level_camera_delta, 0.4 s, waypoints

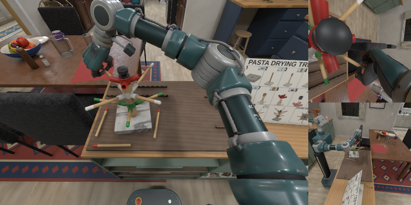R -206 297 417, -9 86 51, -73 29 -62, 1, tips 18 35 106, 19 57 107, 7 45 62, -10 42 56, -22 41 51. Base. Head 0 50. Camera 533, 0 77 64, 100 0 0

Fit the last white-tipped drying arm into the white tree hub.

R508506493500500500499t500506497i501494497m500500500r500500500l500500500 E499500
